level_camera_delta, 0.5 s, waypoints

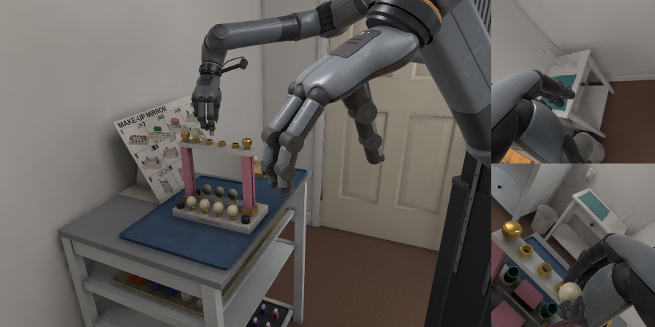R -107 285 989, -1 100 1, -27 1 -96, 19, tips 16 28 123, 25 64 125, 6 63 125, -14 43 56. L 79 147 354, 0 100 0, 96 0 28, 96, tips 17 13 122, 29 -106 123, 6 -107 125, -18 -107 121. Camera 1346, -2 38 92, 100 4 0

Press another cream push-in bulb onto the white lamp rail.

R491497477499491500485t503528490i499485495m500487495r500499500 L500500500500500500500
